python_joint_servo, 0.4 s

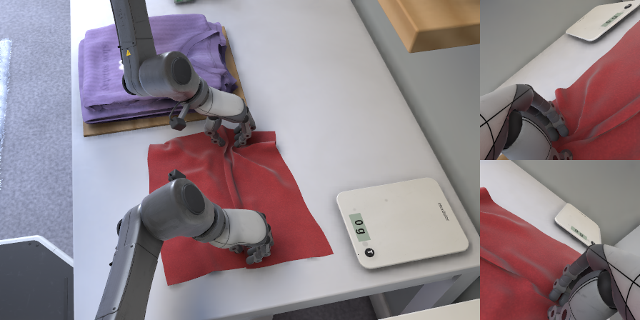R joints 48 44 -76 108 16 -72 87, 660 -129 16, 3 0 -100, 100 -2 3, 6, tips 17 39 133, 24 61 135, 6 62 135, -11 56 132. L joints 78 45 -115 106 20 -55 117, 676 126 15, 2 0 -100, -100 2 -2, 19, tips 16 -34 132, 24 -68 134, 6 -71 134, -11 -72 132. Torso joints 696. Base. Camera 559 -537 868, 12 58 -81, 98 -19 2
right.servo_j([0.840, 0.761, -1.324, 1.888, 0.277, -1.256, 1.521])
right.gripper.move(0.006)
right.move_thumb(0.017, 0.039, 0.133)
right.move_index(0.024, 0.061, 0.135)
right.move_middle(0.006, 0.062, 0.135)
right.move_ring(-0.011, 0.056, 0.132)
left.servo_j([1.367, 0.782, -2.012, 1.846, 0.357, -0.959, 2.039])
left.gripper.move(0.019)
left.move_thumb(0.016, -0.034, 0.132)
left.move_index(0.024, -0.068, 0.134)
left.move_middle(0.006, -0.071, 0.134)
left.move_ring(-0.011, -0.072, 0.132)
torso.move(0.696)
base.move(0.000, 0.000, 0.000)

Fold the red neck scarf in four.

right.servo_j([0.837, 0.760, -1.326, 1.886, 0.273, -1.254, 1.523])
right.gripper.move(0.010)
right.move_thumb(0.016, 0.035, 0.134)
right.move_ring(-0.011, 0.057, 0.132)
left.servo_j([1.360, 0.780, -2.011, 1.843, 0.340, -0.964, 2.047])
left.gripper.move(0.000)
left.move_thumb(0.017, -0.046, 0.130)
left.move_index(0.024, -0.059, 0.132)
left.move_middle(0.006, -0.062, 0.133)
left.move_ring(-0.011, -0.063, 0.132)
